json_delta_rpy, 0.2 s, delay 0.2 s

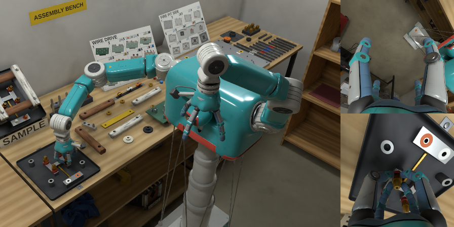R 540 -383 48, 0 0 -100, 97 -26 0, 24, tips 0 -19 123, 18 0 123, 0 19 123, -19 0 123. L 434 237 576, 0 0 -100, 0 -100 0, 126, tips 0 73 123, 73 0 123, 0 -73 123, -73 0 123. Base. Camera 1109 690 1240, -60 -51 -62, -68 73 6

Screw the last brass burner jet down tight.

{"right": {"grip": 0.12, "thumb": {"thumb_x": 0.0, "thumb_y": -1.0, "thumb_z": 0.1}, "index": {"index_x": -1.1, "index_y": 0.0, "index_z": -1.1}, "middle": {"middle_x": 0.0, "middle_y": -1.7, "middle_z": 0.0}, "ring": {"ring_x": 2.8, "ring_y": 0.0, "ring_z": -1.2}}}
